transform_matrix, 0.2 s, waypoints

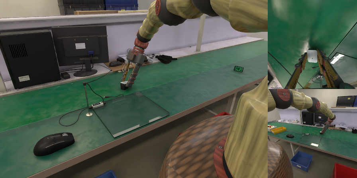R 810 -190 786, 0 44 -90, -94 -31 -15, 36. Camera 16 247 1181, 77 -47 -44, -53 -85 -1
matrix: 0.342 -0.940 0.003 0.810 -0.844 -0.306 0.441 -0.190 -0.414 -0.153 -0.897 0.786; gripper: 0.036

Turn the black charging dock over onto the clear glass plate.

matrix: 0.344 -0.939 0.007 0.809 -0.858 -0.312 0.408 -0.189 -0.381 -0.147 -0.913 0.793; gripper: 0.030
